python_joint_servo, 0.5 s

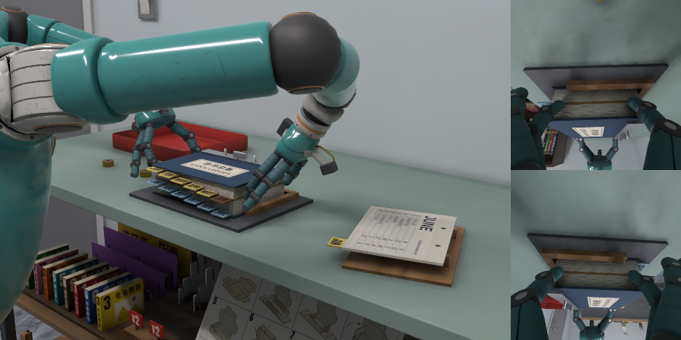R joints 101 89 -89 100 -49 59 12, 492 -257 53, -1 54 -84, -99 -10 -6, 114, tips 0 -57 146, 12 94 136, -12 55 147. L joints 109 58 -88 106 -72 45 59, 486 -1 52, 1 -55 -84, 100 -5 5, 115, tips 0 57 146, 12 -96 134, -12 -55 147. Torso joints 415. Base. Camera -365 -964 406, 72 63 -28, 66 -75 1
right.servo_j([1.760, 1.545, -1.548, 1.742, -0.853, 1.032, 0.205])
right.gripper.move(0.114)
right.move_thumb(0.000, -0.057, 0.146)
right.move_index(0.012, 0.094, 0.136)
right.move_middle(-0.012, 0.055, 0.147)
left.servo_j([1.907, 1.018, -1.529, 1.844, -1.257, 0.790, 1.033])
left.gripper.move(0.115)
left.move_thumb(0.000, 0.057, 0.146)
left.move_index(0.012, -0.096, 0.134)
left.move_middle(-0.012, -0.055, 0.147)
torso.move(0.415)
base.move(0.000, 0.000, 0.000)

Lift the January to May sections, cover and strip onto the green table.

right.servo_j([1.765, 1.530, -1.546, 1.750, -0.863, 1.021, 0.231])
right.gripper.move(0.115)
right.move_thumb(0.000, -0.056, 0.146)
right.move_index(0.012, 0.095, 0.135)
right.move_middle(-0.012, 0.056, 0.147)
left.servo_j([1.914, 0.995, -1.530, 1.833, -1.265, 0.788, 1.051])
left.move_thumb(0.000, 0.056, 0.146)
